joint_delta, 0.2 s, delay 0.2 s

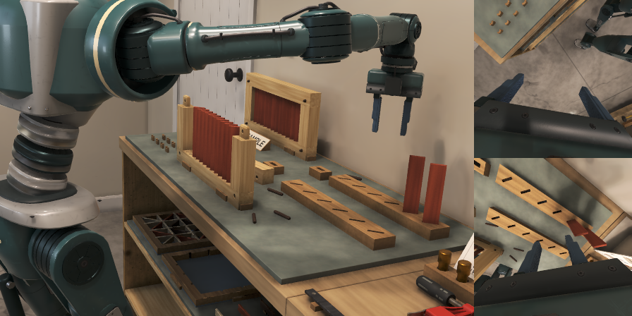R joints 104 57 -105 64 -81 91 -15, 529 -465 214, -1 0 -100, 37 -93 -1, 48. L joints 126 84 -107 123 -76 104 -34, 330 363 272, 0 0 -100, -96 -27 0, 110. Torso joints 462. Base. Camera -611 -1037 484, 72 64 -27, 67 -74 4

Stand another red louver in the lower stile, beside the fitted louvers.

R450470506326501479357500
